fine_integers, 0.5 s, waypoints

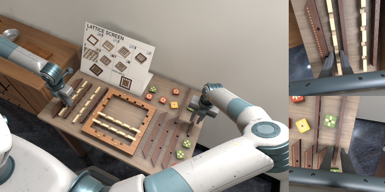R 617 -409 58, 0 0 -100, -1 -100 0, 25. L 426 251 25, 0 0 -100, -1 -100 0, 21. Base. Camera 98 -303 940, 51 18 -84, 41 -91 5
61723,-40860,5845,-31389,166,59,2477,42581,25104,2545,-31404,212,-1,2121,0,0,0

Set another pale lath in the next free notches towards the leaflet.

61706,-40868,5849,-31383,167,60,2477,42568,25116,1728,-31397,218,12,21,1,3,0
